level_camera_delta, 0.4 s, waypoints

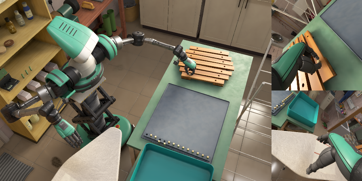R -410 1177 660, 0 100 0, 80 0 -60, 96, tips 15 -12 123, 21 106 124, 4 106 125, -12 107 122, -28 104 102. L 328 1398 1295, 5 100 2, -90 3 43, 3, tips 15 -35 124, 16 -60 125, 6 -45 63, -10 -43 56, -22 -42 51. Base. Camera 1449, -5 77 63, 100 6 0

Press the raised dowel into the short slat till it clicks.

Rt500500500i500500500m500500500r500500500l500500500 L491479505501500510521t500515500i499486500m500501506r500502505l500502505 B500500500
